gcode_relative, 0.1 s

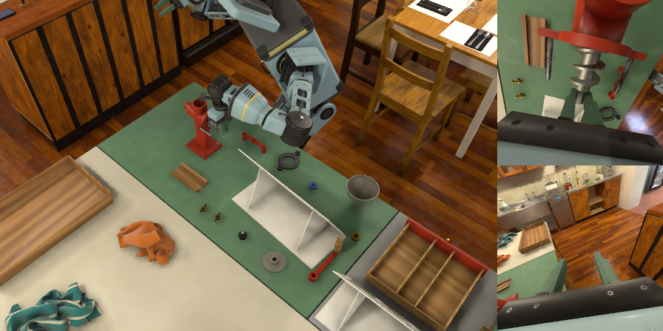R 502 -284 366, 90 16 -40, 17 -98 0, 50. L 408 342 193, -3 5 -100, -88 -47 0, 16. Base. Camera 743 1589 1501, -21 -61 -76, -94 33 0

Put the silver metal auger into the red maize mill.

T2 G91 G1 X1.1 Y-2.2 Z0.0 A0.0 B0.0 C0.0 S0.0
